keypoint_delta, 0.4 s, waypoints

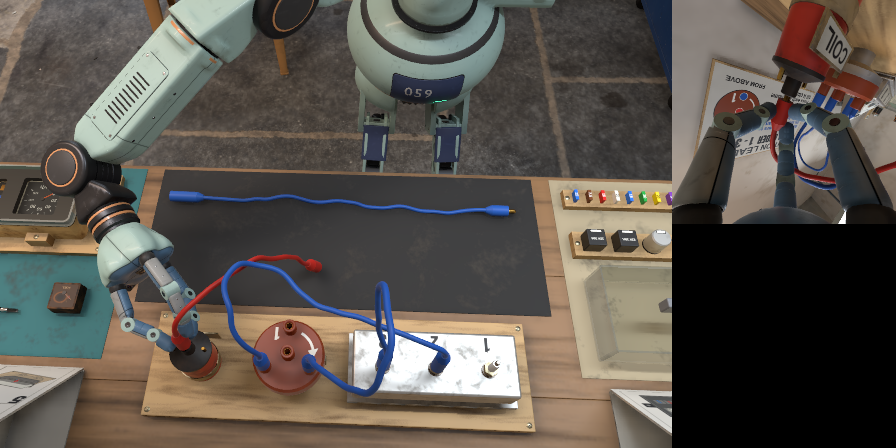R -204 637 186, 56 22 -80, 83 -13 55, 15, tips 0 -18 149, 12 7 148, -11 10 147. Base. Camera 772, -1 89 46, 100 1 0

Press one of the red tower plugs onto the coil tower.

R501513499510497507486503492t500527485i493484493m508481491 B500500500
